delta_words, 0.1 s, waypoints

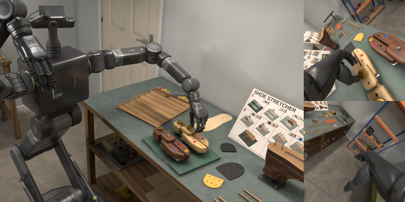R -316 443 931, 0 100 0, 74 0 -68, 96, tips 15 -12 123, 21 106 124, 4 106 125, -13 107 122, -28 104 102. L 272 909 1425, 0 100 0, -46 0 89, 38, tips 12 -18 124, 24 -71 125, 7 -71 125, -10 -41 65, -22 -39 60. Base. Camera 1022, 3 47 88, 100 -6 0

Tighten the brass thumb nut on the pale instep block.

R near 1 tipaway 0 L left 3 near 11 ccw 8 close 8t503492499i500500500m500500500r500500499l501500499 B500500499
